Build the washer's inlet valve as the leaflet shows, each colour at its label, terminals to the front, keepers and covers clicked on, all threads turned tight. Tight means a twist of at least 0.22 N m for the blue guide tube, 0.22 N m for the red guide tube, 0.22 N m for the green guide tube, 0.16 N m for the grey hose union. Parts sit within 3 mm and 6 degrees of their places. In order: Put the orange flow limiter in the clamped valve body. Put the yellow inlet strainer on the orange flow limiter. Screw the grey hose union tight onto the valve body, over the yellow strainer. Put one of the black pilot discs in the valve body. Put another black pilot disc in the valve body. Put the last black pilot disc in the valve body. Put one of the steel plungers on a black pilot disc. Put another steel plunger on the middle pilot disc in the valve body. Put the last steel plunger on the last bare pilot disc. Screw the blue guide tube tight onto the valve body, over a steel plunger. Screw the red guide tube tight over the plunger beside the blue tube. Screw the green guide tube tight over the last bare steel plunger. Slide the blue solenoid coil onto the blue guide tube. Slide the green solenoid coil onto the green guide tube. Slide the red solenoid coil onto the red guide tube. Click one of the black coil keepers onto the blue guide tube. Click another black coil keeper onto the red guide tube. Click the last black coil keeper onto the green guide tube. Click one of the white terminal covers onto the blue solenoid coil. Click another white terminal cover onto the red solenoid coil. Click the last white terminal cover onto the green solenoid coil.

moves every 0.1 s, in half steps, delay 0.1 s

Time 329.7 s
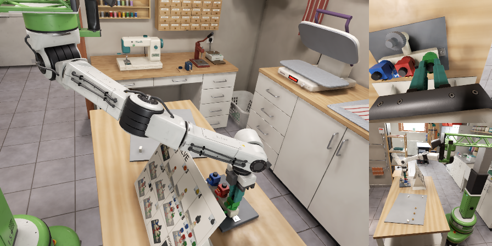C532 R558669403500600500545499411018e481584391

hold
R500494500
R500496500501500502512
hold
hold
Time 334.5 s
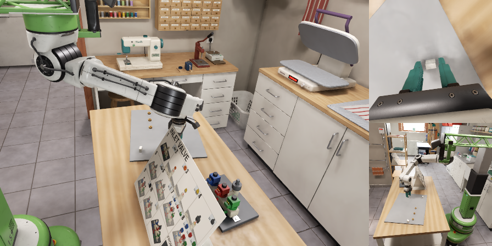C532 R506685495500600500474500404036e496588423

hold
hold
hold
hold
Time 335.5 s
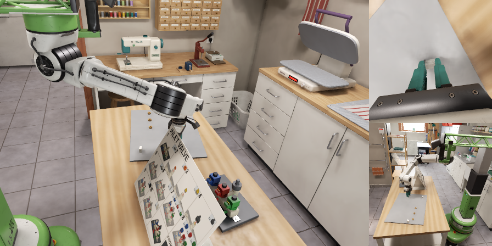C532 R505685495500600500473500404021e496588423

R500442500
R500422497500498500500
R510416478501492502500
R523424454501484502500
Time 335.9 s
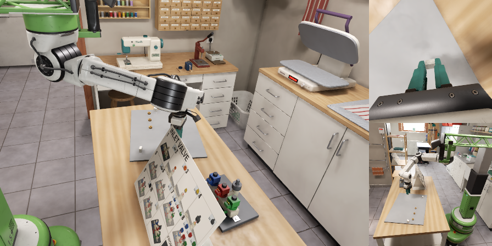C532 R506674495501600500473500404021e496581420

R535446430498478501500
R540470415498474501500
R545484408500472500500
R545490406500470500500
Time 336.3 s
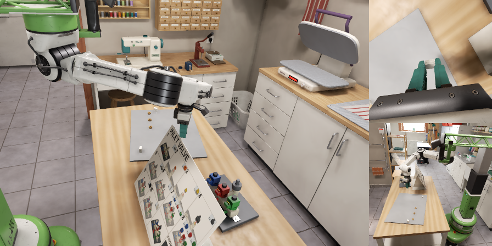C532 R513662481500600500489500401021e492572407

R545492406500470500500
R545494406500470500500
R547492407500470500500
R545492408500470500500
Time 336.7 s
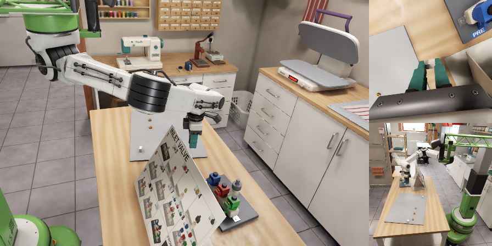C532 R522660460500600500511500401021e484570394

R545492408499470498500
R545494408499470498500
R543502412500472500500
R537510421500476500500
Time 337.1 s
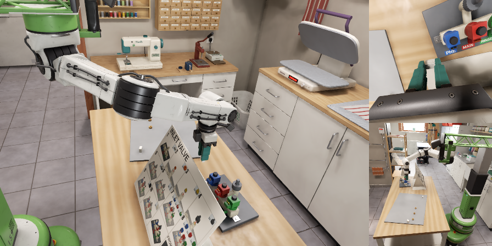C532 R531658443500600500530500405021e478570386

R524518448500482500500
R513520475
R505514490499496498500
R500504497
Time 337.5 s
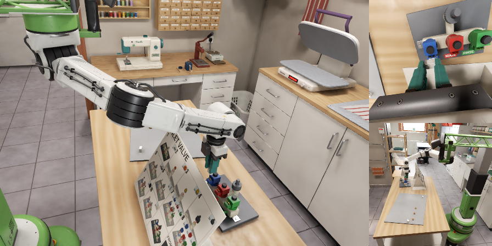C532 R538662428499600500545500411021e476573383

hold
hold
R500508500
R500518500
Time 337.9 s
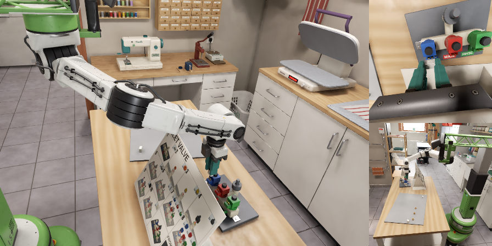C532 R538662428500600500546500411021e476574383

R500522503
R500520503
R500518500
R500516500
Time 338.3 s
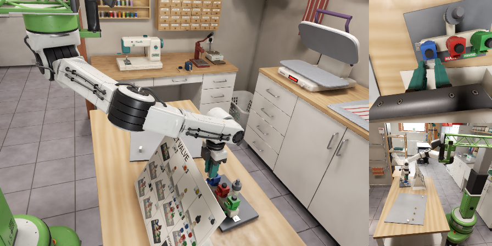C532 R538667428500600500546500411021e476576384

R500512500
hold
hold
R500504500
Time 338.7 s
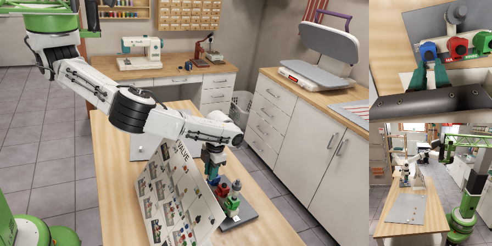C532 R538669428500600500546500411021e477578384

R500510500
R500514500
R500516500
R500518500
R500514500
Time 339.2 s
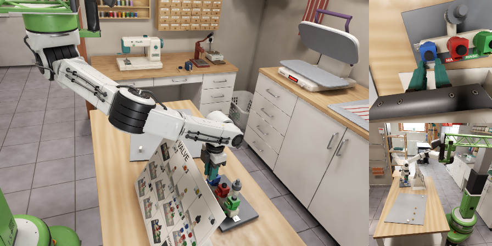C532 R538669428500600500546500411021e477578384

R500504500
R500494500
R500492500
hold
hold
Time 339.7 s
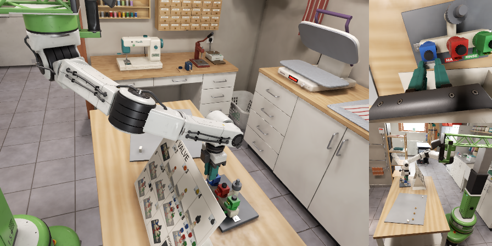C532 R538669428500600500546500411021e477578384

R501496502
R501500502502500499511
hold
hold
hold
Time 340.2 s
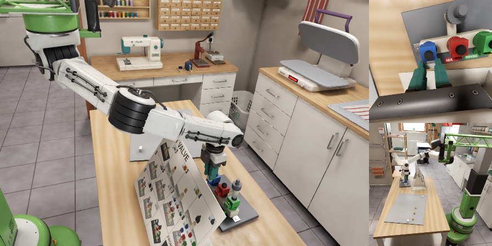C532 R538669428500600500546500411021e477578384

hold
hold
hold
hold
hold
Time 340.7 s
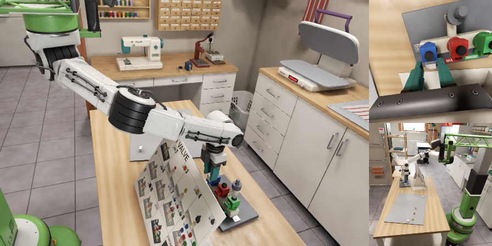C532 R539669428500600500546500411032e476578384

R498486501
R495472507500502500504
R481466530500506500500
R466468556500510500500
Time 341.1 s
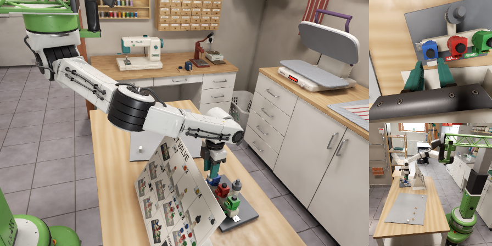C532 R538665429500600500545500410032e476576384

R455482576500512500500
R448498584500514500500e518496521
R441508585498514501500e522502526
R437508583500516500500e521502527
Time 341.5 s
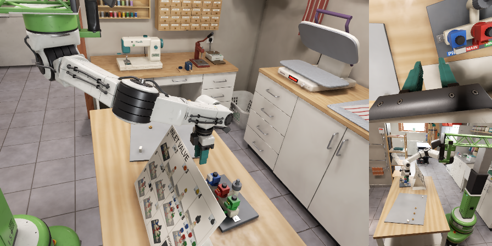C532 R527663446500600500536500407036e479572386

R433508579501516502500
R428508575501516502500
R423510569500516500500
R417508563500516500500
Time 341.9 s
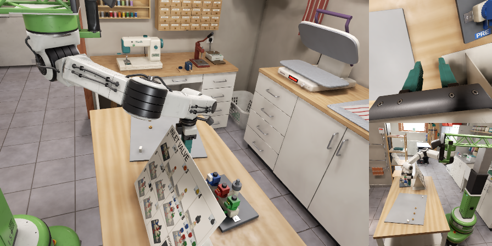C532 R512665463500600500525500403036e483572392

R413508559500516500500
R411510553500516500500
R407508546501516502500
R405508540501516502500e514526528
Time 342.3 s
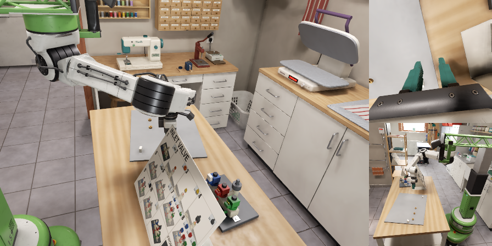C532 R493667475501600500513500401036e488574399

R402508534498516501500e515534532
R401512530498514501500e516536537
R407520524500512500500
R421528518500512500500
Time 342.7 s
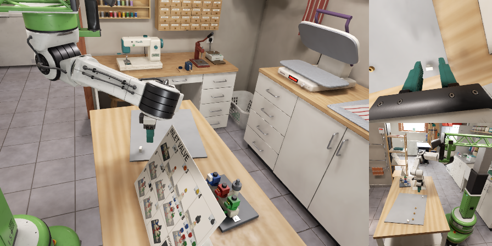C532 R472669482500600500502500400036e491580406

R449530512500508500500
R477528507
R491516502
hold
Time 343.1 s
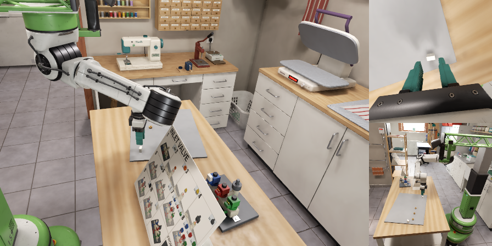C532 R463676485500600500497500400036e492589412

hold
R502510499500502500500
R502522499
R500532500
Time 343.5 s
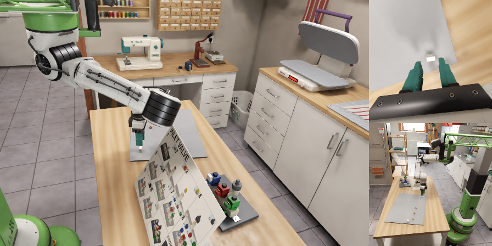C532 R463677485500600500496500400036e492590412

R498534501
R500530500
R499524498
R500512500
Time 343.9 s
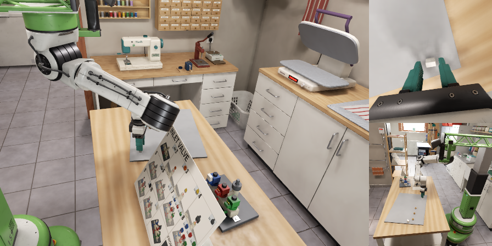C532 R463684485500600500496500400036e491594413

hold
hold
R499500498500500500464
hold
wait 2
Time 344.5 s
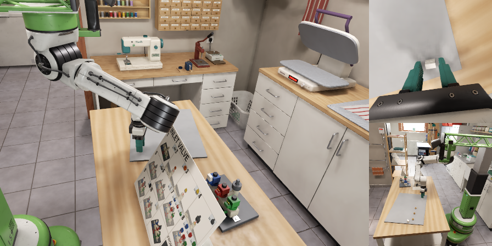C532 R463685484500600500496500400036e491595413

hold
hold
hold
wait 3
R500484500
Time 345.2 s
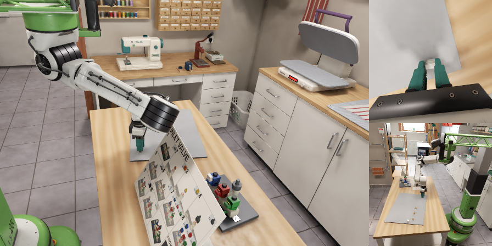C532 R463685484500600500496500400021e491595413

R500466500
R503440500
R511418498
R540420492500496500500
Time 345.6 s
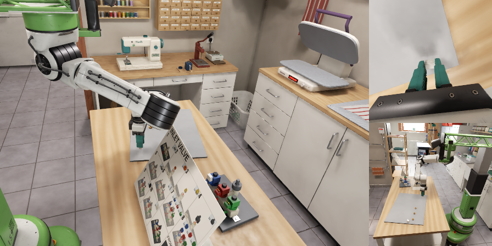C532 R463678485501600500496500400021e492591412

R569438485498492501500
R591462480500488503500
R601480479501488502500
R603490472502488499500
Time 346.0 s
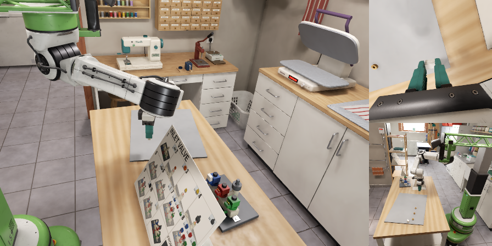C532 R476665482500600500502500400021e491578406

R603492467500486497500
R599492459500486500500
R597492453500486500500
R593492446502486499500
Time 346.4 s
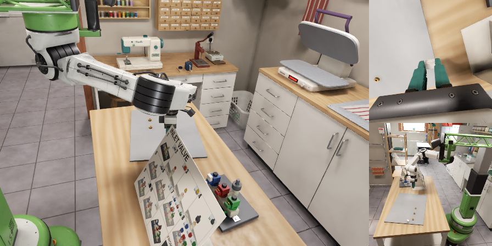C532 R499663475499600500512500401021e487573399

R588492440502486499500
R583492431499486498500
R576492426499486498500
R570492422500486500500
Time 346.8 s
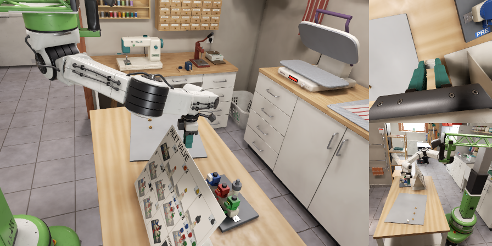C532 R518661462500600500522500402021e484571393

R564494415500486500500
R561494411499486498500
R552492407499486498500
R547492404500486500500
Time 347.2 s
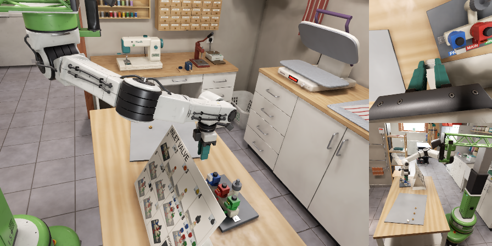C532 R533660443500600500532500405021e479572387

R543494402500486500500
R537502405499488498500
R532508414499490498500
R521518442500492500500
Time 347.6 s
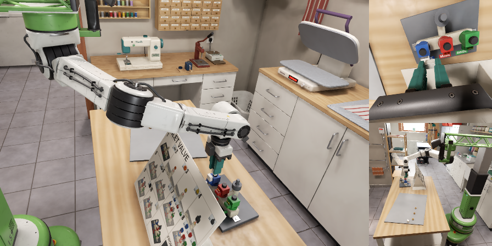C532 R541658425500600500541500409021e475573383

R511522472
R503516492
hold
hold
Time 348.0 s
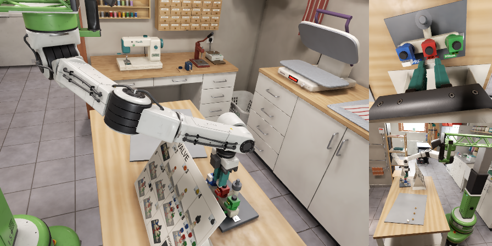C532 R545662414500600500545500411021e474576382

hold
R500508500
R499516498
R499522498
R500522500
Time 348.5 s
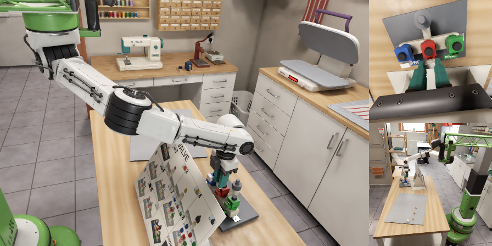C532 R545664414500600500545500411021e475578382

R500518500
R500514500
R500508500
hold
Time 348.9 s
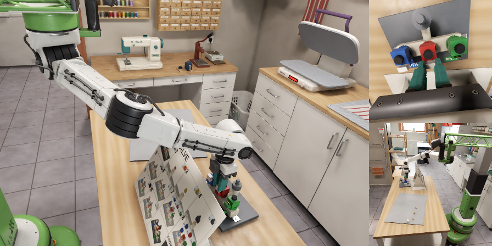C532 R545669414500600500545500411021e475580383

hold
R498504501
R498510501
R500512500
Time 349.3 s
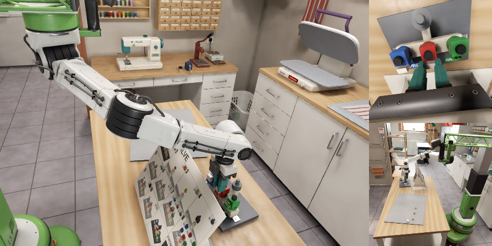C532 R545669414500600500545500410021e475580383

R499516498500498500500
hold
hold
R498504501
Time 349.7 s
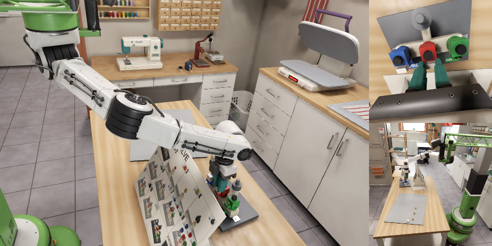C532 R545669414500600500545500411021e475581383

R498494501
R498492501
hold
hold
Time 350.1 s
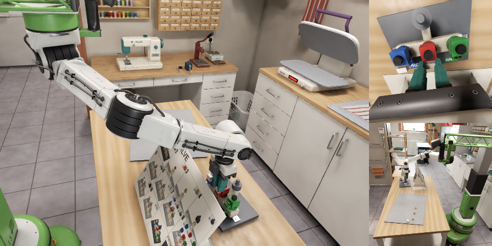C532 R545669414500600500545500411021e475580383

R500496500
R500498500502500499511
R500500500
hold
hold
